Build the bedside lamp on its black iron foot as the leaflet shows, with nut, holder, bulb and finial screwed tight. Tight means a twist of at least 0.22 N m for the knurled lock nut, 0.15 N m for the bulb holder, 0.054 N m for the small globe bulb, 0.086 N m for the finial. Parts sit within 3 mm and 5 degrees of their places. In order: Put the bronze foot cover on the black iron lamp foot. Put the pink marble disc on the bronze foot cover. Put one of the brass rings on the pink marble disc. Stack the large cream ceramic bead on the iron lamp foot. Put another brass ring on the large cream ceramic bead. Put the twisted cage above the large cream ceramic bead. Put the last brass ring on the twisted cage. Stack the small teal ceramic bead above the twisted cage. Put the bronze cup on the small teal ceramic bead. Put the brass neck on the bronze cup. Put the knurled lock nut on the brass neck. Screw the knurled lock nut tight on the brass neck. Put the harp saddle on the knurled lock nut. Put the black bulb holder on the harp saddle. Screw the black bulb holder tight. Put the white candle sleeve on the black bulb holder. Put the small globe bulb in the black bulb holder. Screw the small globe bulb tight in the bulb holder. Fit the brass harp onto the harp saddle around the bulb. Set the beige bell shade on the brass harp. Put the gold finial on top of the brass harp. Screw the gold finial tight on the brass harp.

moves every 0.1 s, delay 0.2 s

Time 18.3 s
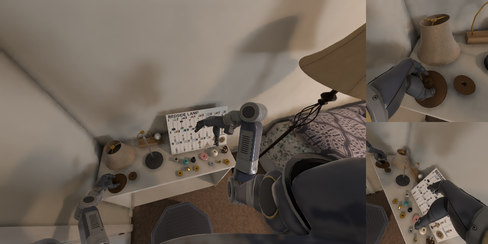C551 R526621331486598485426500567096t515488623i521606624m504606625r487607622l472604602e553629275 L395699302530591528568500427026t515482624i515425626m506457574r490460566l479461560e450630217

L504480496
L505483496
L505488496
L503494497
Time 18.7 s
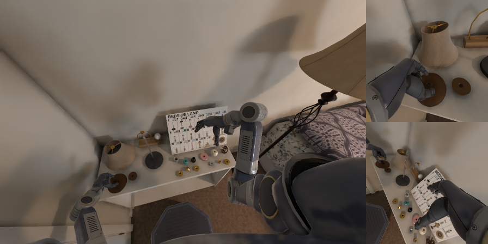C551 R526621331486598485426500567096t515488623i521606624m504606625r487607622l472604602e553629275 L396693301529592528568500427026t515482624i515425626m506457574r490460566l479461560e451629214

hold
hold
L502495498
L504492498e498498492
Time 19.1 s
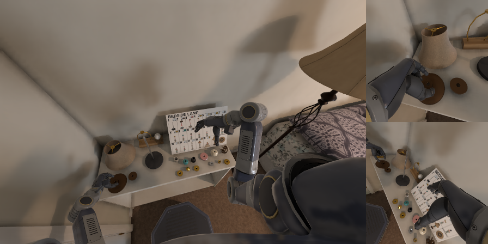C551 R526621331486598485426500567096t515488623i521606624m504606625r487607622l472604602e553630275 L397689300529591528568500427026t515482624i515425626m506457574r490460566l479461560e452629211

L502498500
L498504503
L497505503
hold
